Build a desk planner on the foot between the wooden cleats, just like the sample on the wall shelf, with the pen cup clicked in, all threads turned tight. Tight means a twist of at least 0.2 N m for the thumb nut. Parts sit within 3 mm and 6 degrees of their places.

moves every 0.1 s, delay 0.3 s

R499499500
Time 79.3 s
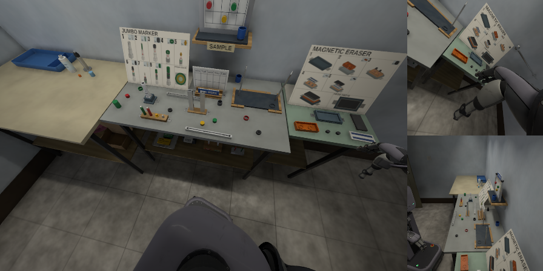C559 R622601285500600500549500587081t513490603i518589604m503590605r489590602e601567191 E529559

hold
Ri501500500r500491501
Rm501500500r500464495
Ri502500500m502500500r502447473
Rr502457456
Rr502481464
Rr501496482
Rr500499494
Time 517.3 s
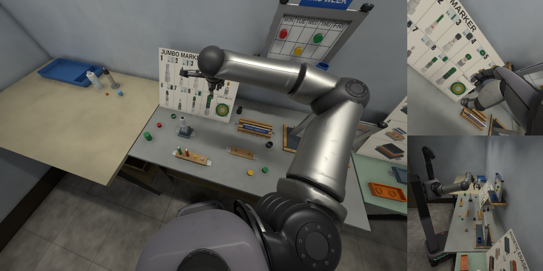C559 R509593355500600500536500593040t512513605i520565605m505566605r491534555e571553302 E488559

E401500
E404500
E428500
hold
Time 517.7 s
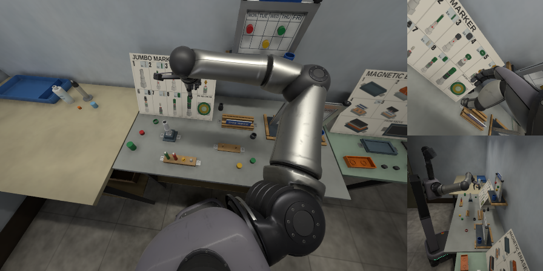C559 R474593353500600500508500600040t512513605i520565605m505566605r491534555e548553320 E472559

hold
hold
hold
hold
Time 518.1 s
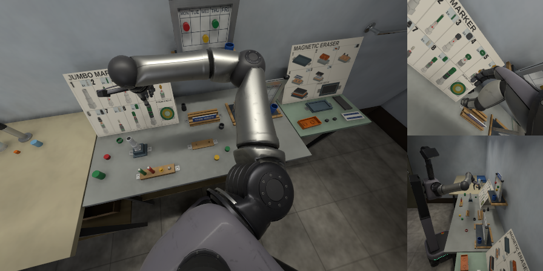C559 R445593343500600500484500599040t512513605i520565605m505566605r491534555e525553329 E458559

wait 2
R494502497500497500500
R487506494500492500500
R474513489500485500500
R462518485500478500500
R453524481500472500500
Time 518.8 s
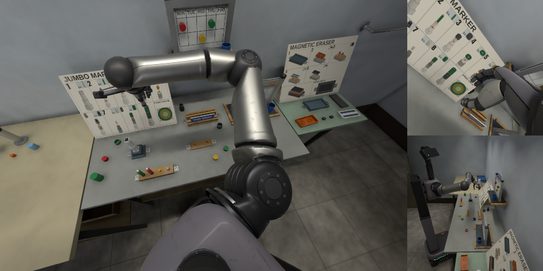C559 R444593343500600500482500598040t512513605i520565605m505566605r491534555e524553329 E457559

R450527478501469500500e472514500
R449530477501467501500e470517499
R449532476500466501500e470519498
R449533475500466501500e468520496
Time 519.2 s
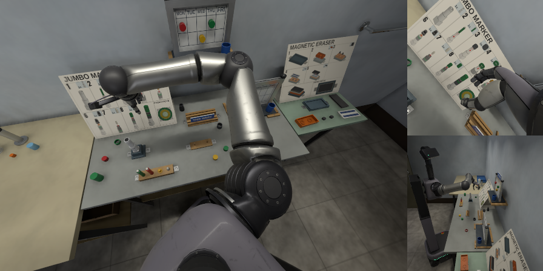C559 R432600338501600499457501590040t512513605i520565605m505566605r491534555e516555329 E457559

R449533475500466501500e467520494
R449534474500467501500e464521491
R451535474501469501500e462522488
R452536473501472501500e461524485
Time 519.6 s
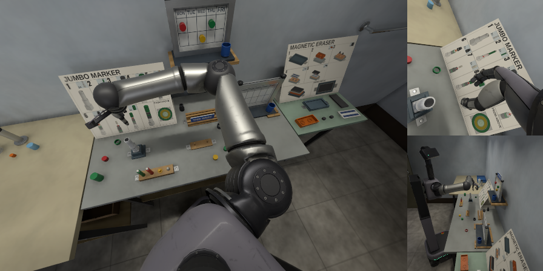C559 R415611331501600499427501568040t512513605i520565605m505566605r491534555e505562328 E457559

R454537472500474501500e461526483
R457537472500476501500e461526479
R460535473500479501500e465528477
R468528478500483501500e469523478
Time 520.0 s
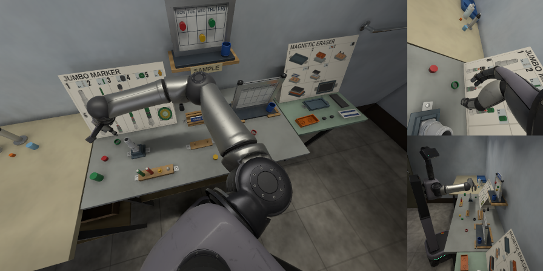C559 R399622322501600500408501539040t512513605i520565605m505566605r491534555e492568323 E457559

R477520484500488501500e479518483
R487511491
hold
hold
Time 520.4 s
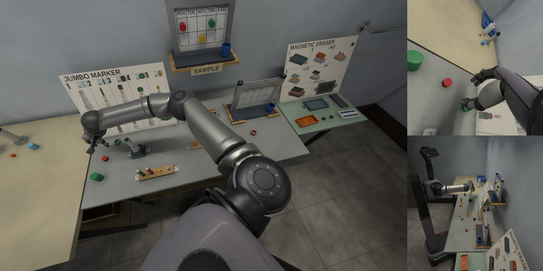C559 R386634315501600500401501516040t512513605i520565605m505566605r491534555e482577317 E457559

hold
hold
R500504495
R500510492
